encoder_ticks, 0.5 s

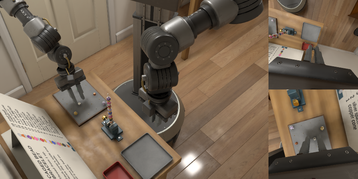R joints 82 26 -117 103 -37 -18 -84, 503 -93 57, 19 36 -91, 88 -47 0, 25. L joints 112 26 -122 79 -71 23 118, 610 281 277, 0 -1 -100, 40 92 0, 11. Torso joints 831. Base. Camera 1091 430 1045, -57 -26 -78, -41 91 0
2977,2342,717,3221,1629,1840,1096,25,3320,2340,658,2949,1237,2315,3393,11,831,0,0,2048

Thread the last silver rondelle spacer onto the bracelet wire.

2965,2344,714,3212,1639,1838,1083,25,3320,2340,657,2949,1236,2316,3393,0,831,0,0,2048
